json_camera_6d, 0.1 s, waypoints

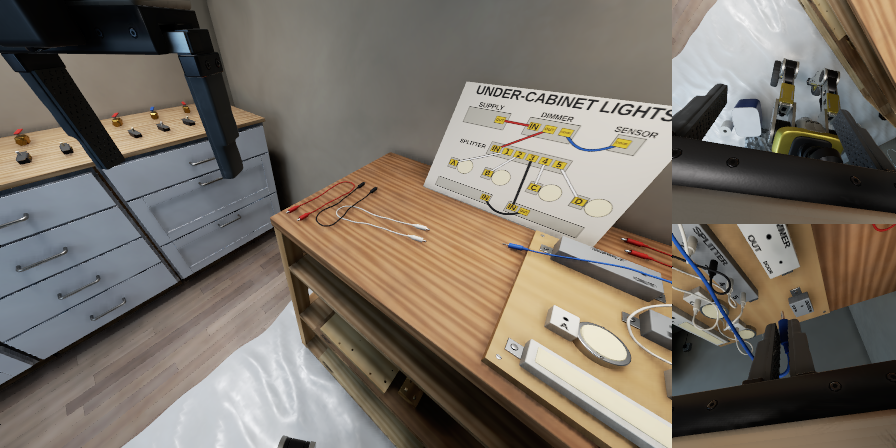R 697 46 238, 30 92 26, 81 -39 45, 10. L -149 -59 195, 0 75 66, 99 10 -11, 110. Base. Head 8 41. Camera 398, 0 -75 -66
{"right": {"position": [0.697, 0.046, 0.238], "rotation": [-0.510, -0.078, 0.857, 0.808, -0.387, 0.445], "gripper": 0.010}, "left": {"position": [-0.149, -0.059, 0.195], "rotation": [0.146, -0.651, 0.745, 0.989, 0.095, -0.111], "gripper": 0.110}, "base": [0.000, 0.000, 0.000], "head": [0.148, 0.717]}

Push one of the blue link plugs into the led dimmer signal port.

{"right": {"position": [0.718, 0.117, 0.274], "rotation": [-0.504, -0.058, 0.862, 0.806, -0.389, 0.446], "gripper": 0.000}, "left": {"position": [-0.150, -0.059, 0.196], "rotation": [0.146, -0.651, 0.745, 0.989, 0.095, -0.111], "gripper": 0.110}, "base": [0.000, 0.000, 0.000], "head": [0.148, 0.717]}
